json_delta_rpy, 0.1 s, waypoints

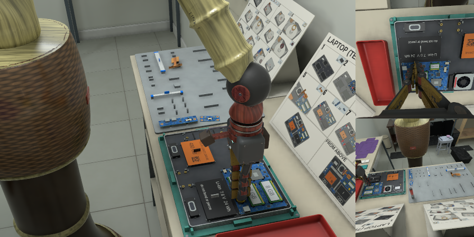R 563 -377 895, 0 0 -100, -9 100 0, 0. Camera 384 -1005 1539, 6 82 -56, 99 -10 -5

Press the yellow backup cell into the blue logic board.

{"arm": {"position": {"x": 0.0, "y": 0.1, "z": -6.7}, "rotation": {"roll": -0.3, "pitch": -0.4, "yaw": 0.5}}}
